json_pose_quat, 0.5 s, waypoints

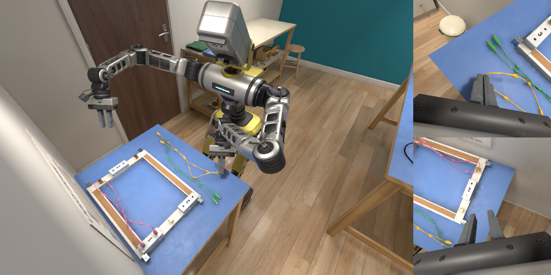R 516 -340 196, 34 22 -91, 53 -85 -1, 23. L 317 148 40, 51 35 -79, 55 -83 -1, 1. Base. Camera 736 403 741, -55 -44 -71, -62 79 -1
{"right": {"position": [0.516, -0.340, 0.196], "rotation": [0.060, -0.941, -0.268, -0.200], "gripper": 0.023}, "left": {"position": [0.317, 0.148, 0.040], "rotation": [0.098, -0.905, -0.272, -0.312], "gripper": 0.001}, "base": [0.000, 0.000, 0.000]}

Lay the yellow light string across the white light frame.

{"left": {"position": [0.365, 0.099, 0.226], "rotation": [-0.019, -0.970, -0.121, -0.208], "gripper": 0.000}}
